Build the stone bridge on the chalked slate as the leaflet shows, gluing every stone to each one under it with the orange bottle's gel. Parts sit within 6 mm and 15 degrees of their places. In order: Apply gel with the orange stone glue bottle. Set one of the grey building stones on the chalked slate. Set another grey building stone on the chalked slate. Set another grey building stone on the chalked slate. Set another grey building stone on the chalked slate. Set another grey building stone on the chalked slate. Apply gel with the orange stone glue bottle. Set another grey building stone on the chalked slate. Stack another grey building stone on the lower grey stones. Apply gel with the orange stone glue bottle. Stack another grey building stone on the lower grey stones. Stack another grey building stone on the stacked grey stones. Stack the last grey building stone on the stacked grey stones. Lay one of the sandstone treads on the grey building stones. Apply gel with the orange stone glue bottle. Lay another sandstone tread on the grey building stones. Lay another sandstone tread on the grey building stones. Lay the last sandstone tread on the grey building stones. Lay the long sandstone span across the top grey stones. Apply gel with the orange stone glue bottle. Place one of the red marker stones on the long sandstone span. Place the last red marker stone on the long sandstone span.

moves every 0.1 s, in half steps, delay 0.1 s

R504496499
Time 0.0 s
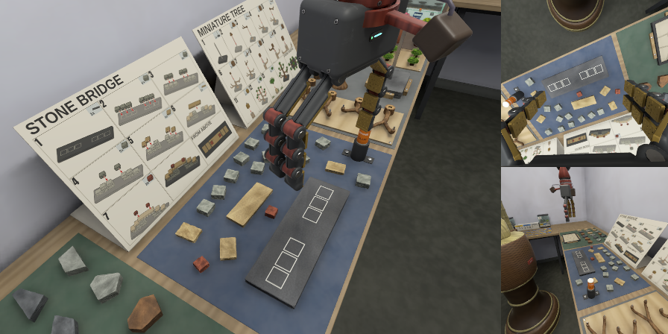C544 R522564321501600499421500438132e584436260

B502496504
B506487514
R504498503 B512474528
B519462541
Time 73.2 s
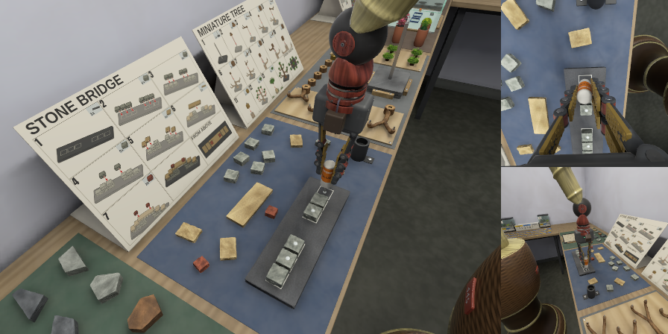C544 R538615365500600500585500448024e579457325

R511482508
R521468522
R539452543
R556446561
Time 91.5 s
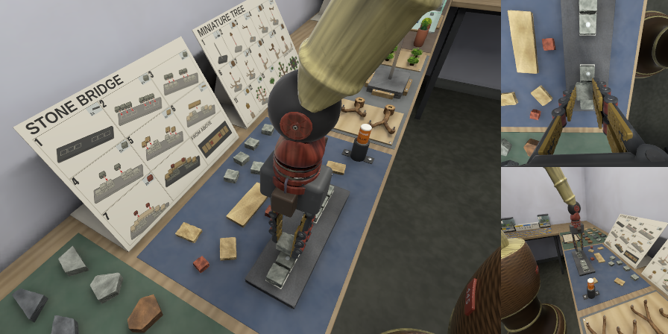C544 R513618323500600501586501449029e564459303

hold
hold
R502496500
R502498500
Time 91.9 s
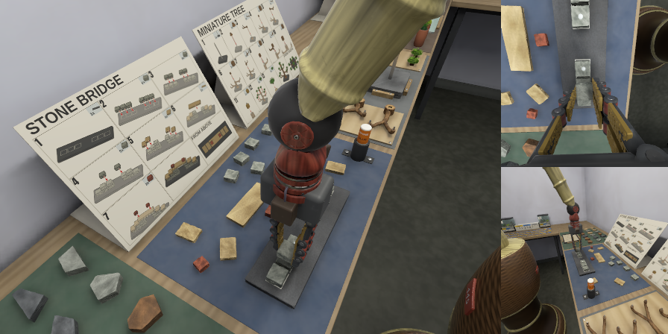C544 R513619322500600500585500448029e564459303

R500508502
R499516504
R499518504
R502514502
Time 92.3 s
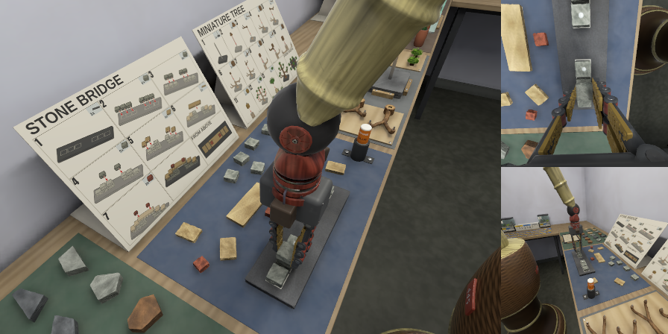C544 R512621322500600501585500448029e562461304

R504510501
R504506499
hold
hold
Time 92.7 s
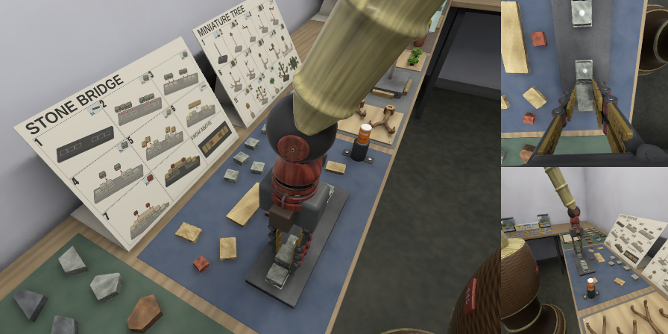C544 R512623322500600501585500448029e561462304

R504500501498500500514
hold
hold
hold
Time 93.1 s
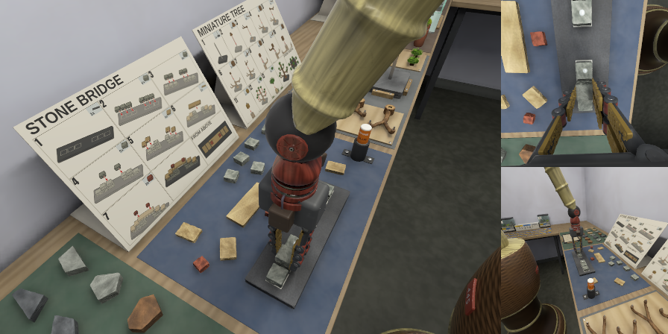C544 R512624322500600500585500448031e560462305

hold
hold
R502492500
R502476500
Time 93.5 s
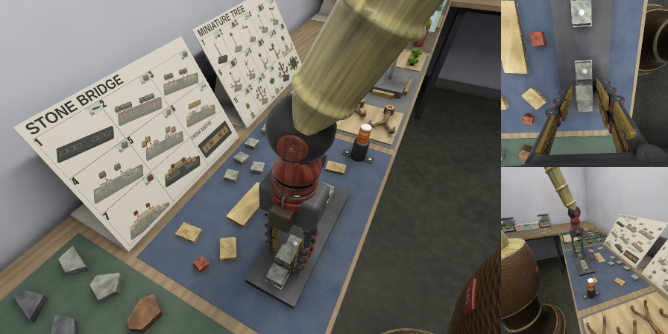C544 R512624322500600500585500448043e561462305

R501460508500508502500
R497456538500526502500
R492462570500544500500
R485480595500554500500
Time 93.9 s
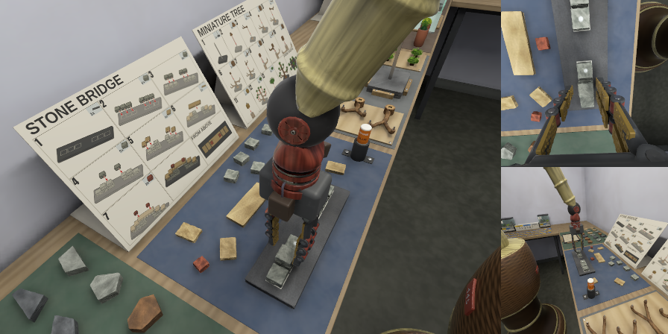C544 R512618325499600500581501441043e564459305

R484496603500556500500
R484508605500556500500
R486512603500556500500
R488514603500556500500
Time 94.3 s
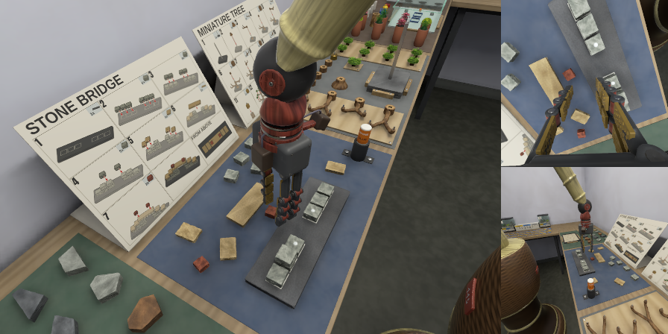C544 R508616346500600499552500414043e563462315

R486512603502556500500
R486514603502556500500
R484514601502556500500
R485514597502552500500
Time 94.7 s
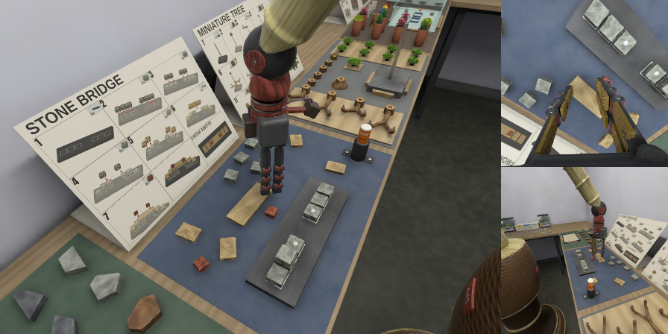C544 R505620367500600499513499401043e560470328

R487514585502546500500
R493512562502536500500
R498508536502524502500
R500502514
